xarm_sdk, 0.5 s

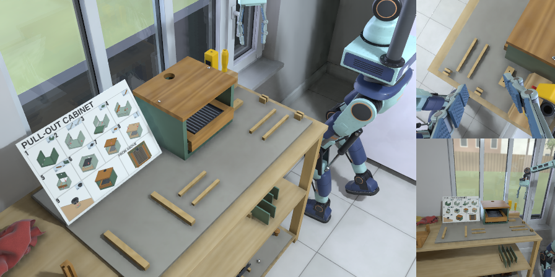R 346 435 322, -28 25 -93, 70 71 -2, 65. Base. Camera -441 1603 1119, 48 -55 -68, -76 -65 0
arm.set_servo_cartesian([345.6, 434.7, 321.6, -178.7, -22.0, 134.8])
arm.set_gripper_position(403)
base.move(0.0, 0.0, 0.0)

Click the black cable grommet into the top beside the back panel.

arm.set_servo_cartesian([346.0, 434.7, 321.5, -178.7, -22.0, 134.8])
base.move(138.3, 0.1, 0.2)
